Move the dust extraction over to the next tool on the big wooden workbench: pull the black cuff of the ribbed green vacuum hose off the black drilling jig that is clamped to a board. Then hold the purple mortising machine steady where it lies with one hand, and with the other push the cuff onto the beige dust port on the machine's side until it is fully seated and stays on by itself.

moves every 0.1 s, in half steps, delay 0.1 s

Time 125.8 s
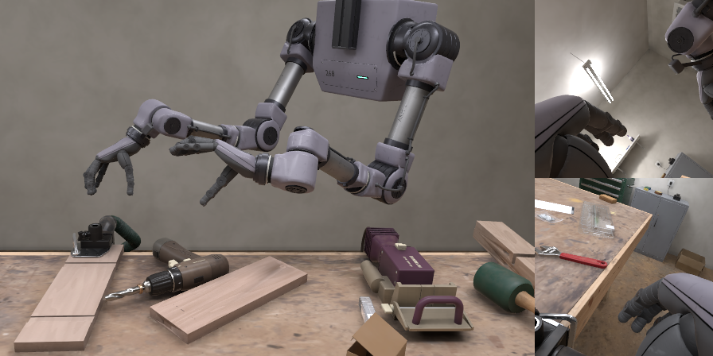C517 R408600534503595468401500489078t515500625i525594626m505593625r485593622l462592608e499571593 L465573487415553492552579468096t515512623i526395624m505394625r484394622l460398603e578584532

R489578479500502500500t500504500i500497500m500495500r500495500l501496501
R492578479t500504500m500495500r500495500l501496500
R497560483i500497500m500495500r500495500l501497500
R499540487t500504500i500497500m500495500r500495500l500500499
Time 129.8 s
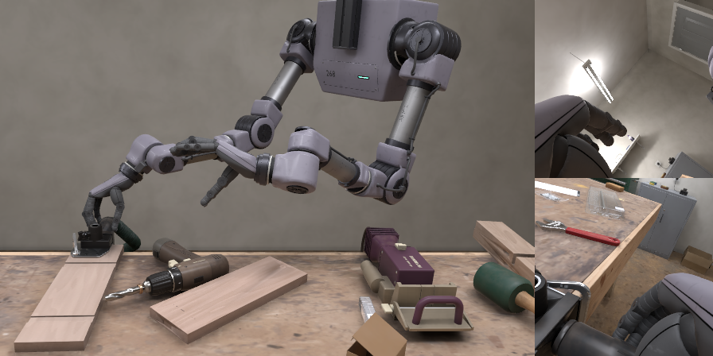C517 R404621529504594467401499486031t518521625i522566626m505569626r487569621l468565609e495568593 L465573486416553492553579468096t515512623i526395624m505394625r484394622l460398603e578584532

R496504528507514500500
R503512527508514497500
R499514529
R494512532507500500500
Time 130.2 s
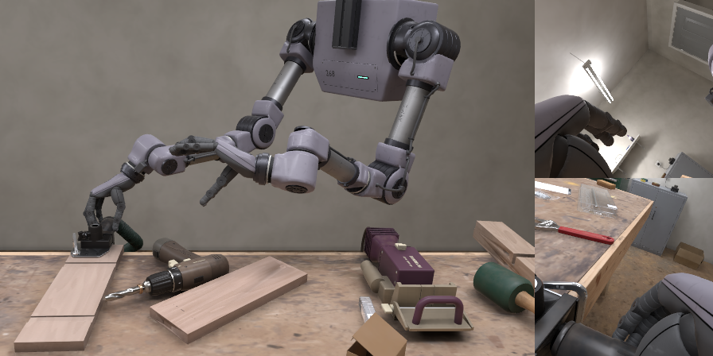C517 R404621530502594467400500493031t517521625i522566626m505569626r487570621l468566609e496568592 L465572486415553492552579468096t515512623i526395624m505394625r484394622l460398603e578584532

R486508535506494501500
R477500535505492504500
R476496534507494503500
R478496533507498503500
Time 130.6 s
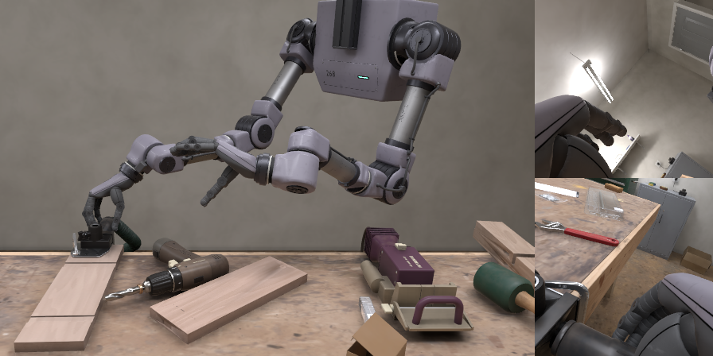C517 R404621530503594467401499487031t518521625i522566626m505568626r487569621l468565609e495569593 L465573486416553492553579468096t515512623i526395624m505394625r484394622l460398603e578584532

hold
hold
hold
R488500534506508501500
R493502535506512501500
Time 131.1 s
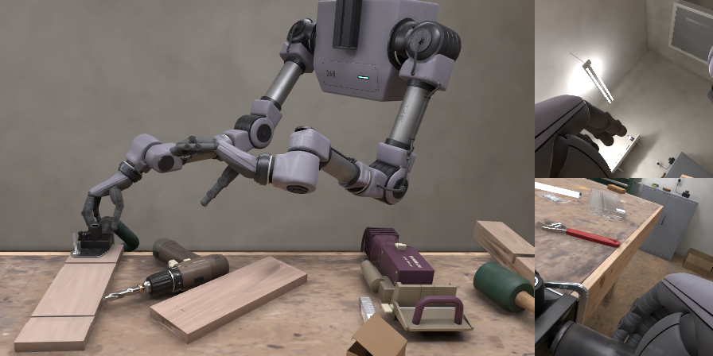C517 R403621530504594467401499485031t518521625i522565626m505568626r487568621l468564609e495568593 L465573486416553492553579468096t515512623i526395624m505394625r484394622l460398603e578584532

R500508533506514499500
R503516531506514499500
R500516533506506499500
R492512536506496499500
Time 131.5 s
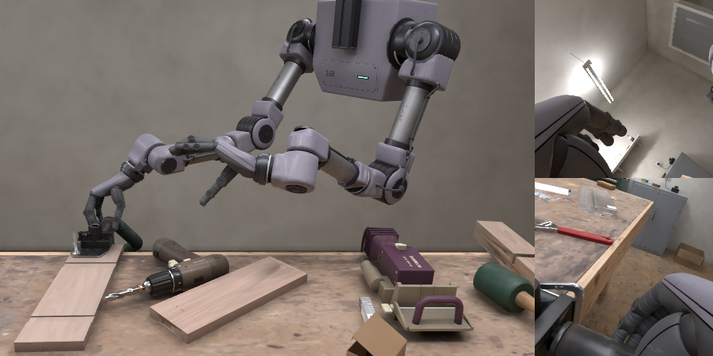C517 R404621530501594467400499493030t518521625i522565626m505568626r487569621l468565609e497569593 L465572486415553492552579468096t515512623i526395624m505394625r484394622l460398603e578584532

R484506538507492500500
R478500537507494503500
R484500534505502504500
R491502531506510501500
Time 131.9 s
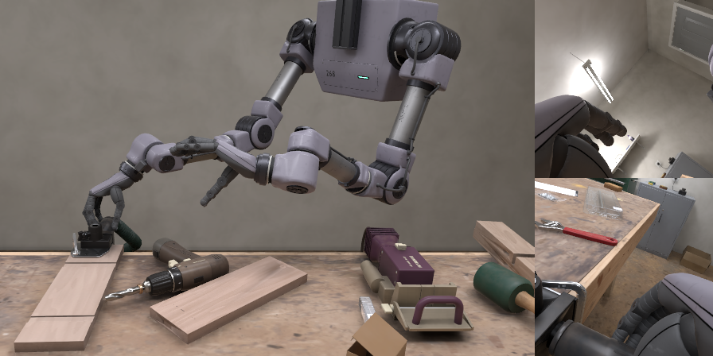C517 R404621531503594467401499487030t519521625i522565626m505567626r487568621l469563609e495569593 L465573486416553492553579468096t515512623i526395624m505394625r484394622l460398603e578584532

R499510529506512499500
R505516530506512499500
R500516533506506499500
R492514536506498499500
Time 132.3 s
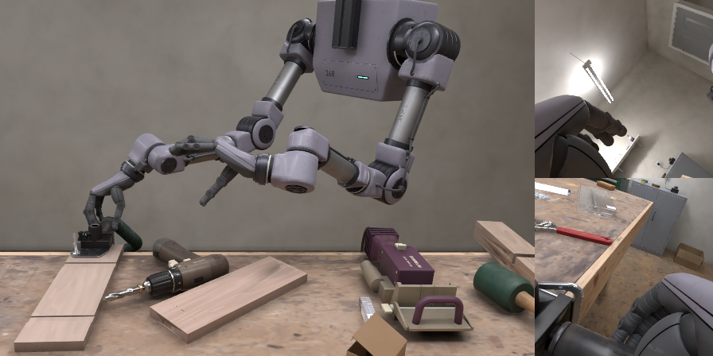C517 R404621531501594467400499493030t518522625i522565626m505567626r487569621l468564609e497569593 L465572486415553492552579468096t515512623i526395624m505394625r484394622l460398603e578584532

R485508536506492501500
R478502537507492503500
R484500534506500501500
R491504531506510501500
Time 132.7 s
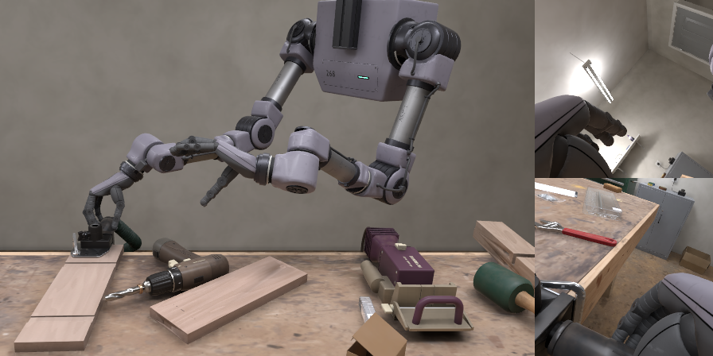C517 R404621531503594467401499487030t519521625i522565626m505567626r487568621l469563608e495569594 L465573486416553492553579468096t515512623i526395624m505394625r484394622l460398603e578584532

R499510529504514500500
R505518530506514499500
R499518532506506499500
R493516535506496499500
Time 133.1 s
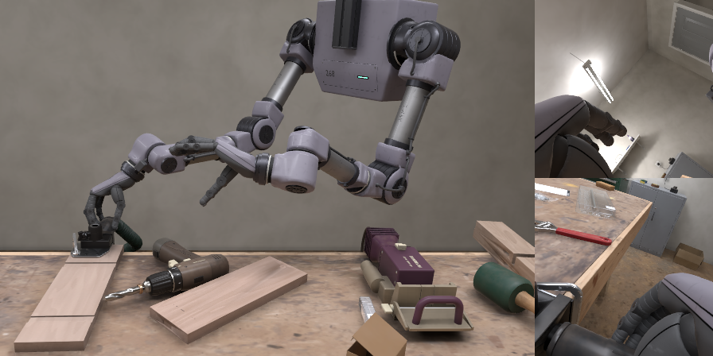C517 R404621531501594467400499493029t518522625i522565625m505567626r487569621l468564609e497569593 L465572486415553492552579468096t515512623i526395624m505394625r484394622l460398603e578584532

R485508536507492500500
R478502537507492503500
R478500537505494504500
hold
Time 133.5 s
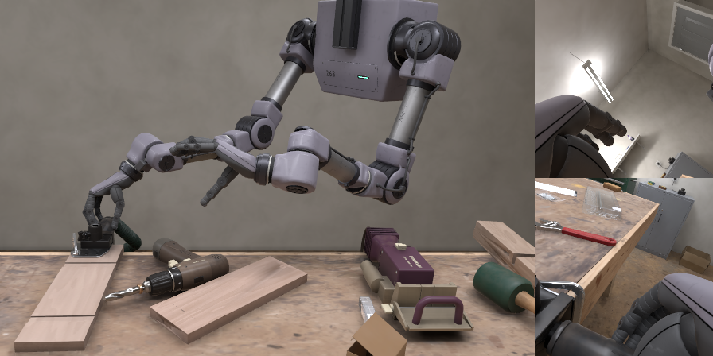C517 R404621531503594467401499487029t519521625i522564625m505567626r487567621l469563608e495569594 L465573486416553492553579468096t515512623i526395624m505394625r484394622l460398603e578584532

hold
hold
hold
R492502517503502501500t501541485i498481493m500490496r500497499
R498500504501500502500t500504500i500498500m500499500r500499500
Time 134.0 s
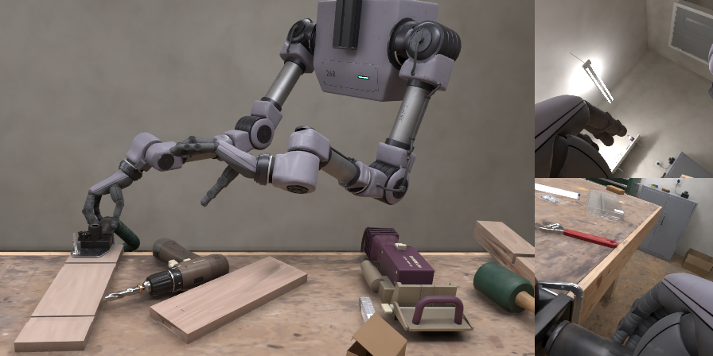C517 R403620531503594467401498486028t520521625i522564625m505566625r487567621l469563608e495569594 L465573486416553492553579468096t515512623i526395624m505394625r484394622l460398603e578584532

R498500501t500499500i500501500m500501500r500501500l500501500
R499500503500502500500
R502504499500504500500t499501499i500501499r500502500l500502500
R506506494502504499500t500500499m500501500
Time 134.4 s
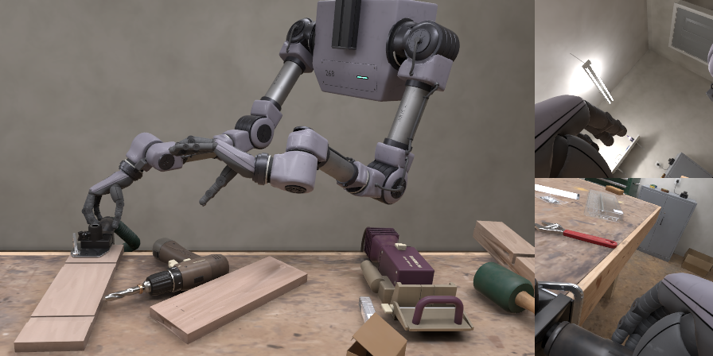C517 R403620532503594467401498486033t520518625i522566626m505568626r487568621l468564608e495569594 L465573487415553492552579468096t515512623i526395624m505394625r484394622l460398603e578584532

R509508487501506497500t500497499i500504500m500505500r500504500l499505500
R510510486501506497500t498496499i501508500m500508499r499509501l498508501
R510508489t496496500i501512500m500512499r499513501l498511501
Rt496498500i501512499m500512499r499514500l498509501
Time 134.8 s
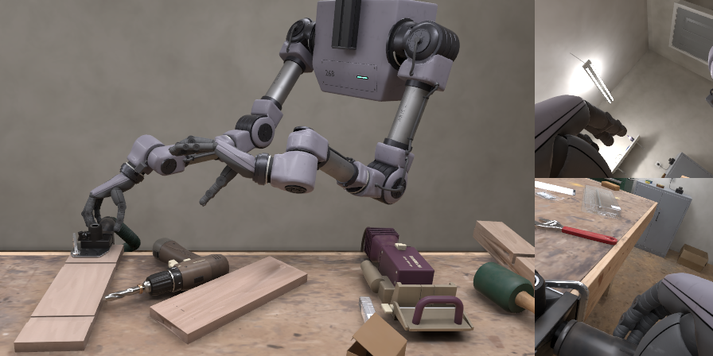C517 R405622529503595467401499490043t519515624i523572625m505574625r487575621l467571609e496568592 L465573487415553492552579468096t515512623i526395624m505394625r484394622l460398603e578584532

Rt497500500i501506500m500505500r499506500l499506500
Rt499502500i500499500m500498500r500499500
Rt499502500m500495500r500496500
Rr500496500
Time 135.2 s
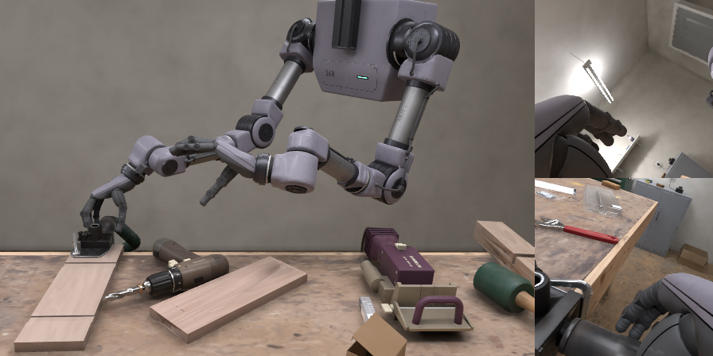C517 R405622529503595467401500490050t516515624i523579625m505580625r486583622l465578609e496568591 L465573487415553492552579468096t515512623i526395624m505394625r484394622l460398603e578584532

Rt500503500i500498500l501497500
Rt500504500i500495500m500496500r500495500l501495500
Rt500504500r500495500
Rt500504500i500495500m500496500r500495500l501496500
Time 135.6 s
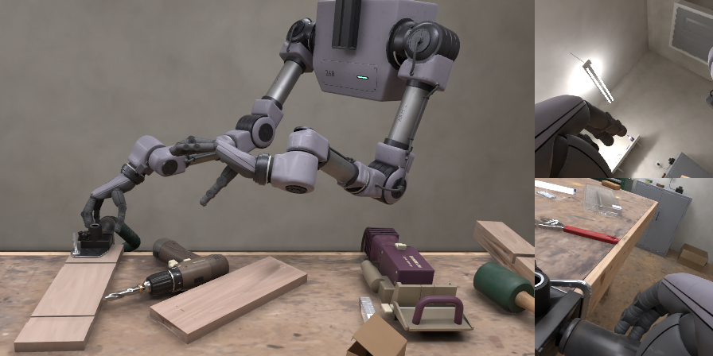C517 R405622529503595467401500490042t515519624i523575625m505576625r486578622l466575609e496568591 L465573487415553492552579468096t515512623i526395624m505394625r484394622l460398603e578584532

Rt500503500i500496500m500496500r500495500l501495500
Rt500503500i500501500m500501500r500495500
Rt500499500i500499500m500501500r500495500
Rt501522495i499488498m500494499r500497499l501497500
Rt504543482i498476493m500487496r500494499
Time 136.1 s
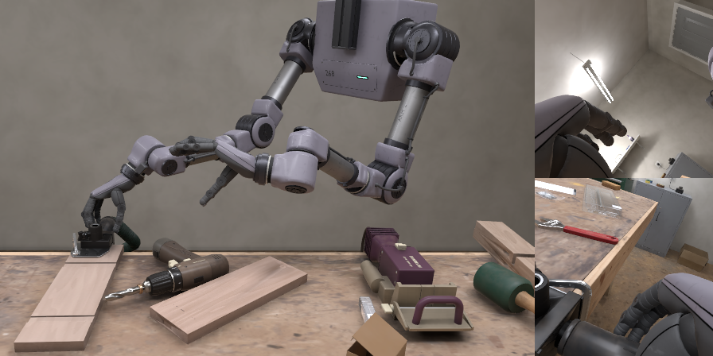C517 R405622529503594467401499490038t515521624i523573625m505575625r487573622l467571610e496568591 L465573487415553492552579468096t515512623i526395624m505394625r484394622l460398603e578584532

Rt508556468i497468487m500482494r501491498
Ri497468487m500482494r501492498l501496500
Rt508554468r501491498l501495500
Rt508555467i497467487m500481494l501493500
Rt508556466i497465486m500479493l500497499
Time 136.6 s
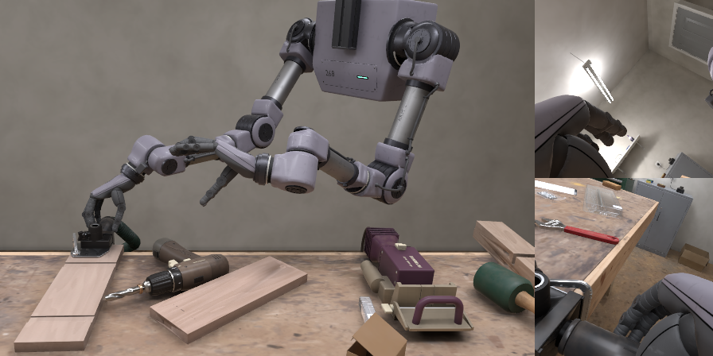C517 R405622529503594467401500489032t515525624i523570625m505573625r487573622l467571610e496568591 L465573487415553492552579468096t515512623i526395624m505394625r484394622l460398603e578584532

Rt508556465l500497499
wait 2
R495502510503502501500
R489502521504502502500
R486500527505502504500t509557464i497465485m500478492l500496500
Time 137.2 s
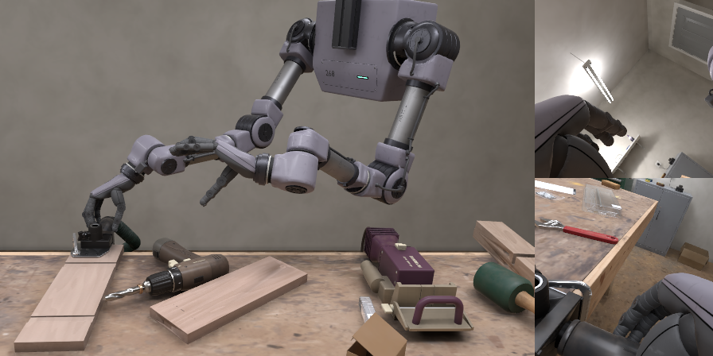C517 R405622529503594467400500490032t515524624i523570625m505572626r487572622l467571609e496568591 L465573486416553492553579468096t515512623i526395624m505394625r484394622l460398603e578584532

R485500533505504504500
R491506531506508501500
R498512530507510500500
R494512532507504500500
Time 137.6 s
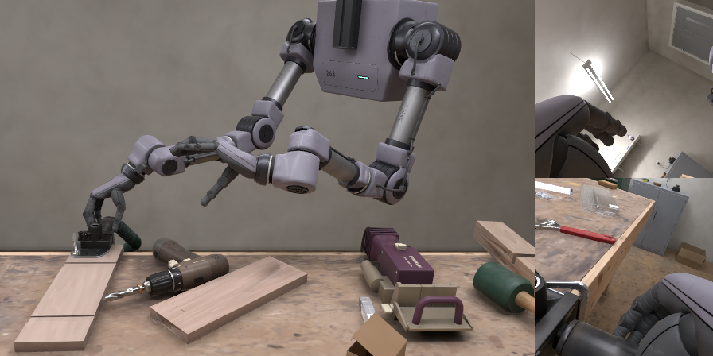C517 R405622529502594467400500492032t515523624i522569625m505571626r487572622l467570609e496569592 L465572486416553491553579468096t515512623i526395624m505394625r484394622l460398603e578584531

R487510536507496503500
R478504537507492503500
R474496538505492504500t508559464i497465485m500479492r501491498l500496500
R479496534505500504500
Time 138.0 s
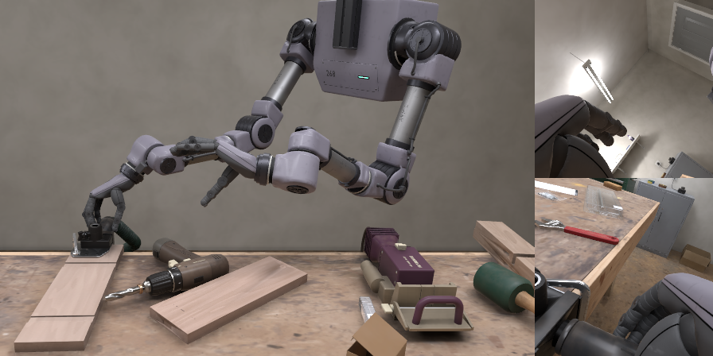C517 R404622530504594467401500487032t517523624i522569625m505570626r487571622l467569609e495568593 L465573486416553492553579468096t515512623i526395624m505394625r484394622l460398603e578584532

R487500532507510503500
R498508530507516500500t507561462i497465484m500479491r501491497l500496499
R502512529507514500500
R497512533507506500500
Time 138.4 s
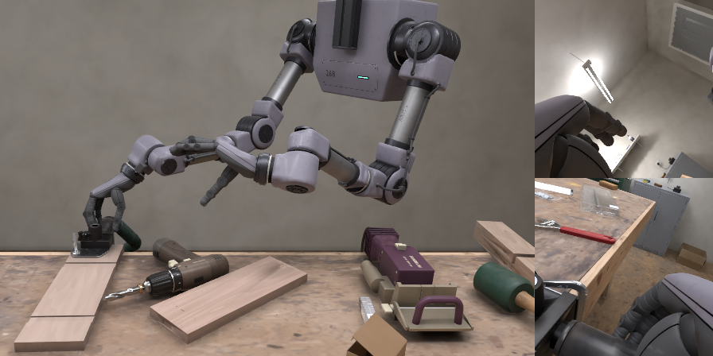C517 R405622530502594467400499492032t517522625i522568625m505570626r487570622l468568609e496569593 L465572486416553492553579468096t515512623i526395624m505394625r484394622l460398603e578584532

R487510536507498500500
R480504536507492503500l500497500
R476498537507492503500
R481496533507502503500l500497500
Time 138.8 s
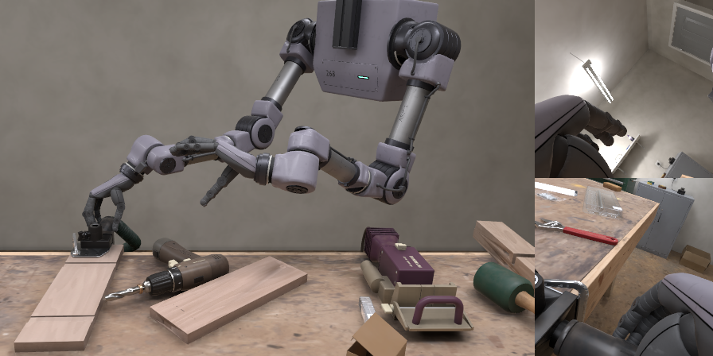C517 R404622530503594467401499487032t517522625i522567625m505569626r487569622l468567609e496569593 L465573486416553492553579468096t515512623i526395624m505394625r484394622l460398603e578584532

R489500531507510503500
R499508529506514501500
R504514528506514499500
R498512530507506500500
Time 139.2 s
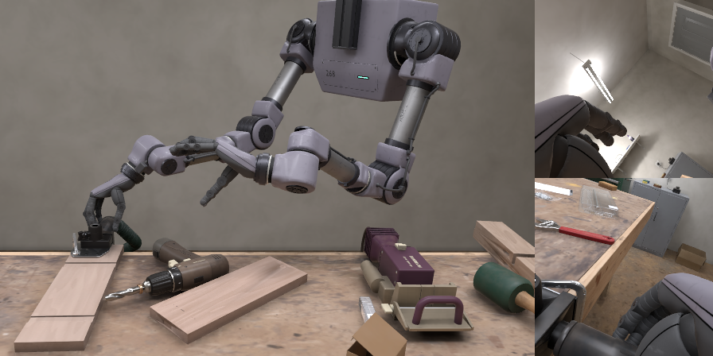C517 R404622530502594467400499492032t516521625i522567625m505569626r487569622l468567609e496569593 L465572486416553492553579468096t515512623i526395624m505394625r484394622l460398603e578584532

R490510532507496500500
R482504535506492501500
R476498537505492504500
R477496535l500496499
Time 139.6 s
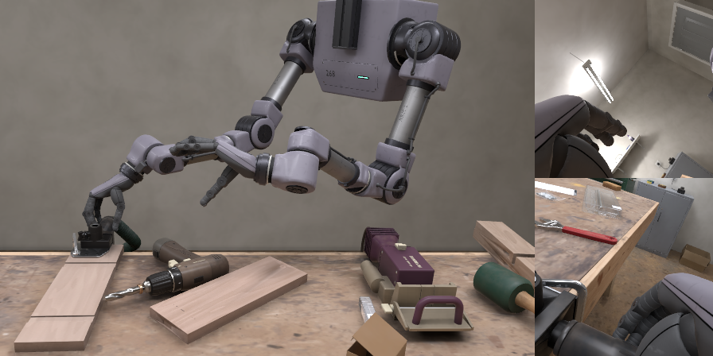C517 R404622530504594467401499487032t517521625i522567625m505569626r487569622l468566609e495569593 L465573486416553492553579468096t515512623i526395624m505394625r484394622l460398603e578584532

R479496534507500503500
hold
Rl500497500
hold
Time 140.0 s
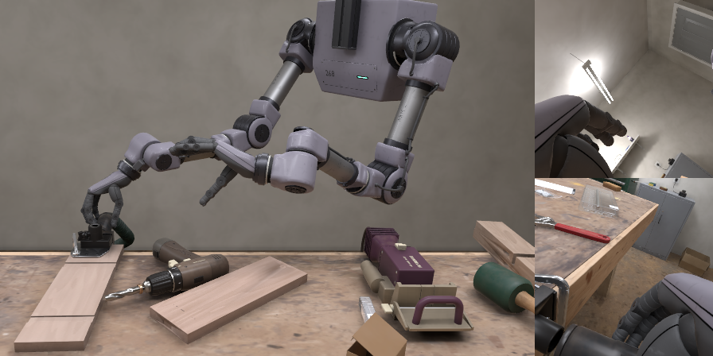C517 R401622536503595469401498486031t514520624i522565625m505568626r487569621l468567609e494569595 L464573488415553492552579468096t515512623i526395624m505394625r484394622l460398603e578584532

hold
hold
hold
hold
R502500511499508494500 L500504504497504495500
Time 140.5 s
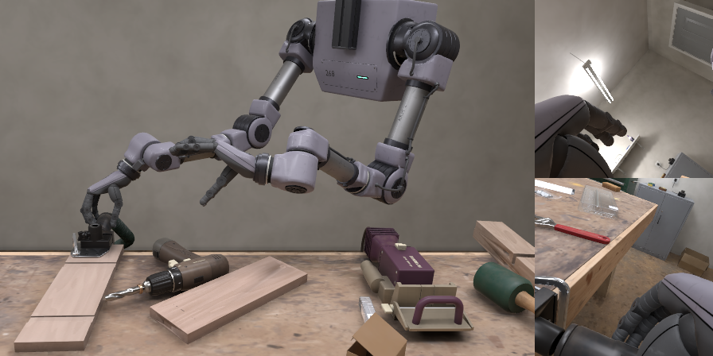C517 R401621535502595469401498487031t514520624i522565625m505568626r487569621l468567609e494569595 L465573487415553492552579468096t515512623i526395624m505394625r484394622l460398603e578584532

R503500524497514488500 L499506510494508490500
R504502533497520481500 L500508512490508485500
R505502535495526477500 L503510512490510480500
R507500533494528475500 L505512511489510479500
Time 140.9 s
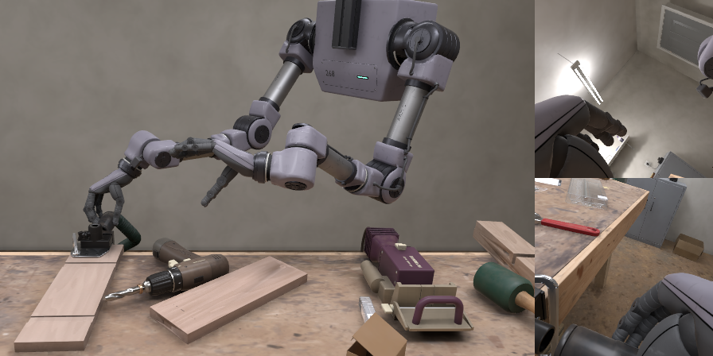C517 R402622539507594467400506496031t514520624i522565625m505568626r487569621l468567609e494570597 L465574489419558493556574463096t515512623i526395624m505394625r484394622l460398603e576584532

R510500531496528474500 L506514510489510479500
R512500530496526474500 L508514509491508478500
R515498528493526474500 L511512507491508478500
R520496528493526474500 L513512506492508476500
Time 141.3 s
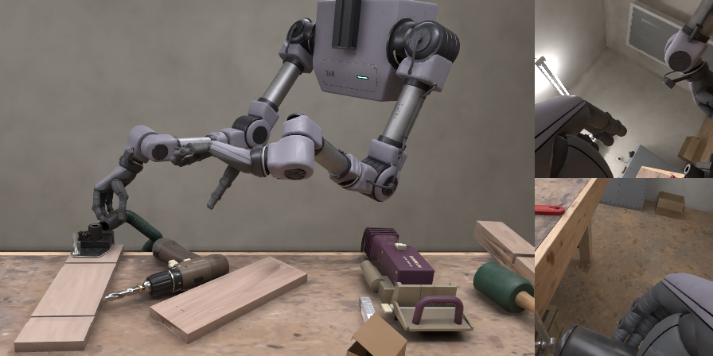C517 R404622546517590460404524515031t513520624i522565625m505568626r487569621l468567609e493571600 L467578491429570493564561453096t515512623i526395624m505394625r484394622l460398603e572582532

R527496528495528473500 L514514503492506476500
R533494526496528474500 L517512501492504476500
R539492528494526475500 L520510502494504475500
R550490530493526474500 L521510499494504475500
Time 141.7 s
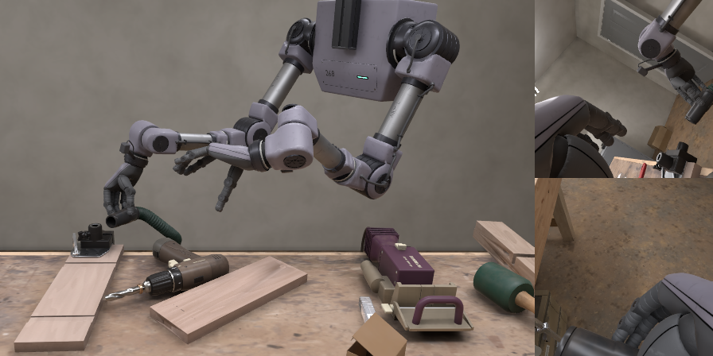C517 R410620551523584451415542532031t512520624i522564625m505568626r487569621l467568609e494573604 L471581492441581492571547447096t515512623i526395624m505394625r484394622l460398603e568581533

R554488530495526473500 L521510499494502475500
R552490526495522477500 L519506497496500479500
R543490523496518482500m500480492r501492498l500496499 L518504498497500483500
R527494514499510487500 L511502498
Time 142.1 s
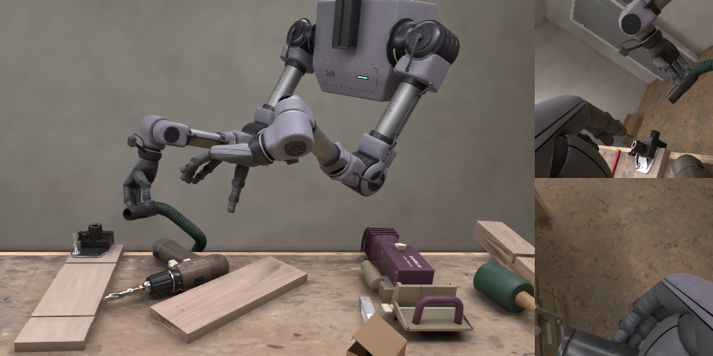C517 R421618557527578443430557544031t510520624i522563625m505568625r487570622l467570610e499578610 L476583491456589490577532444096t515512623i526395624m505394625r484394622l460398603e564580533

Rt515564463l500496499
R499498498500500496500t515564463l500496500
hold
Rl500496500
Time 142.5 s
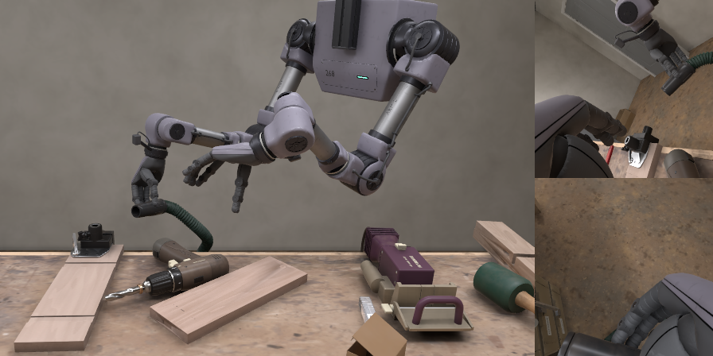C517 R424617559528576441435560546030t507520624i522562624m505568626r487571622l467572609e501579612 L477583491459591489578528444096t515512623i526395624m505394625r484394622l460398603e564579533

R500500500501502494500l500497500
hold
R499498498
B496500505
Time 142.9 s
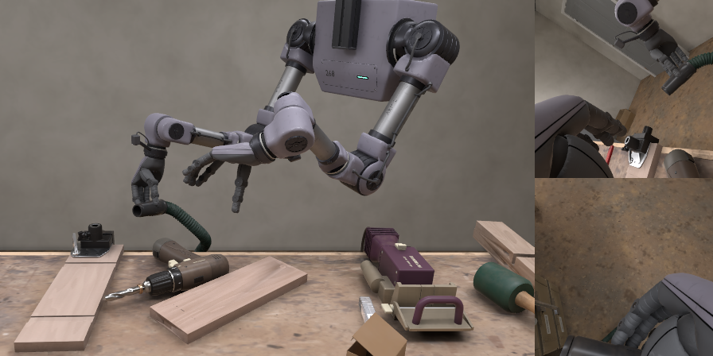C517 R424617559528576441436561547030t504520623i522561624m505568626r487572622l466574609e501579611 L477583491459591489578528444096t515512623i526395624m505394625r484394622l460398603e563579533

B489501516
Ri498471486r501490497l500497500 B479503529
B470504541
B463504551
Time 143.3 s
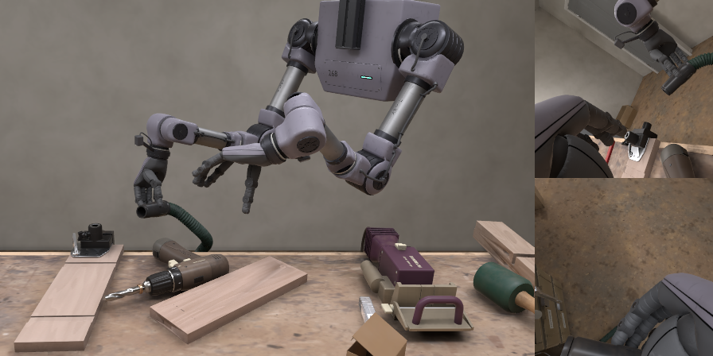C517 R429617555531576442434560544030t504520623i522561624m505568626r487573622l466575609e504579610 L485583489460591487580528448096t515512623i526395624m505394625r484394622l460398603e570579535

B457503560
R501500502498500497500 B452503566
Rr501491498l500496500 B447504573
B445504576
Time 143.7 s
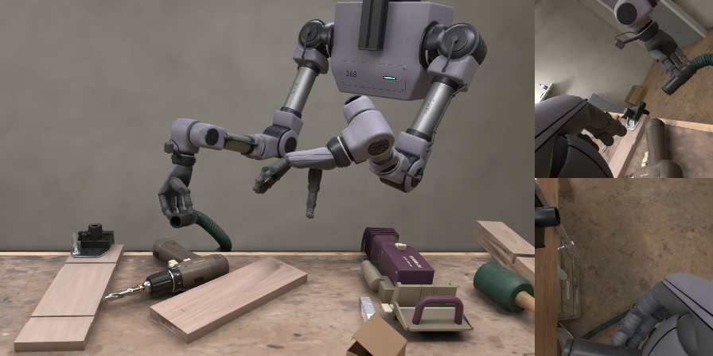C517 R453617540541575448427561531029t502520623i522560624m505568626r487573622l466576609e517579608 L520583486462591480588528462096t515512623i526395624m505394625r484394622l460398603e595579545

B443504579
B445504577
B447504575
B450503569
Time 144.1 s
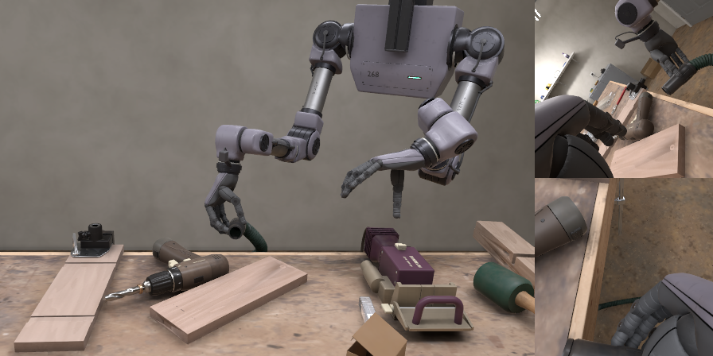C517 R489617528552575459422561514029t502520623i522560624m505568626r487573622l466576609e535579609 L566583490468591472594528483096t515512623i526395624m505394625r484394622l460398603e626579565

B456503561
B462503553
B469503544
B477503533
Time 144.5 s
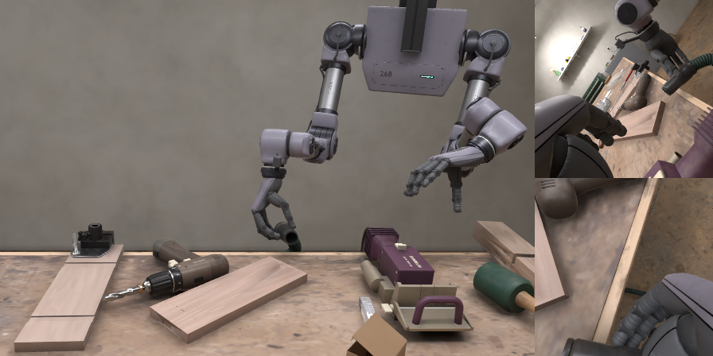C517 R519618525558575470421561499029t502520623i522560624m505568626r487573622l466576609e549579612 L602583502474591467596528501096t515512623i526395624m505394625r484394622l460398603e646579587

B487502519
hold
hold
hold
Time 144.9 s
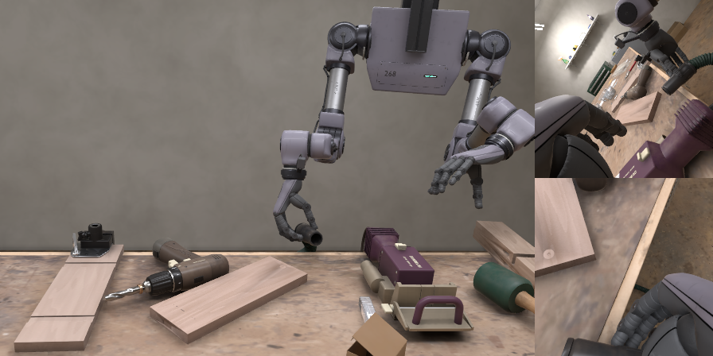C517 R530617525560575473421561494029t502520623i522560624m505568626r487573622l466576609e554579614 L614583507476591465596528508096t515512623i526395624m505394625r484394622l460398603e652579595

hold
hold
L500500500
hold
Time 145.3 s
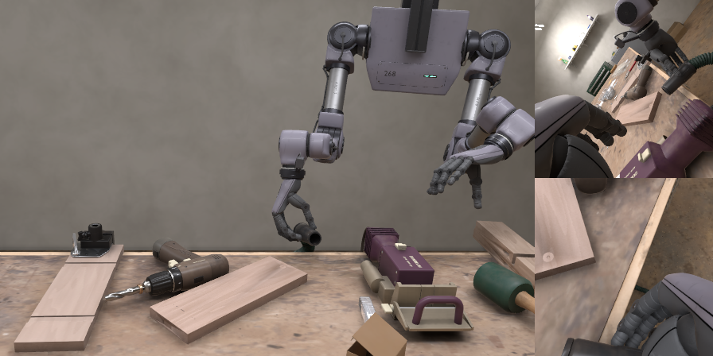C517 R529617525560575473421561494029t502520623i522560624m505568626r487573622l466576609e553579614 L613583507476591465596528508096t515512623i526395624m505394625r484394622l460398603e652579595

hold
hold
hold
R511500491503500498500 L490508476
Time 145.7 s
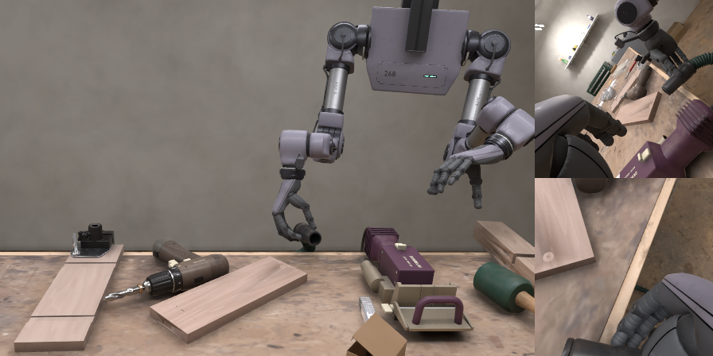C517 R529617525560575473421561494029t503520623i522560624m505568626r487573622l466576609e553579614 L613583507476591465596528508096t515512623i526395624m505394625r484394622l460398603e652579595

R523504481506500499500 L477516453
R534506472508500497500 L465520432
R542506469509500499500 L455526424
R543508471509500499500 L447530427
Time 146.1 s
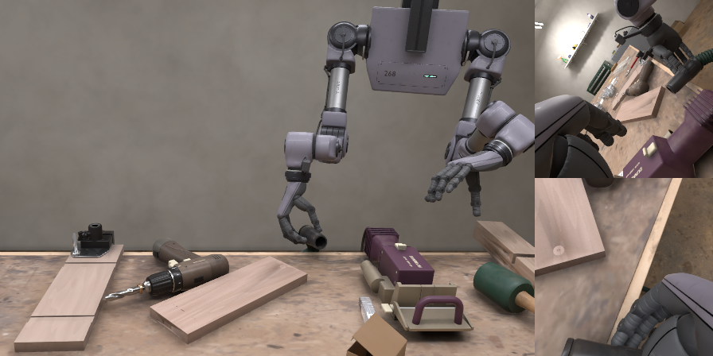C517 R534618521560576475421561495029t502520623i522560624m505568626r487573622l466576609e557577610 L609586498476591466596528508096t515512623i526395624m505394625r484394622l460398603e650576589

R545508470511500498500 L441534433
R544508472512500500500 L435538442498498501500
R547506473512500500500 L430546449
R546506476513500499500 L433554464
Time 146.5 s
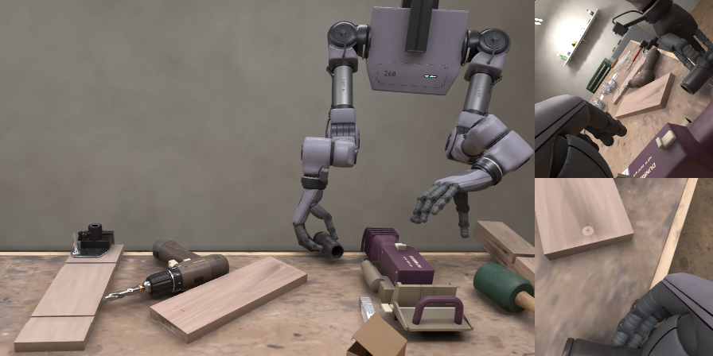C517 R543620515559578480420560499029t502520623i522560624m505568626r487573622l466576609e564573602 L596594484476591466596528508096t515512623i526395624m505394625r484394622l460398603e645567577

R546506479513500499500 L440564479499498498500
R542504483512500500500 L453566489
R534504490511500498500 L472564496
R525502494 L487552499498498501500
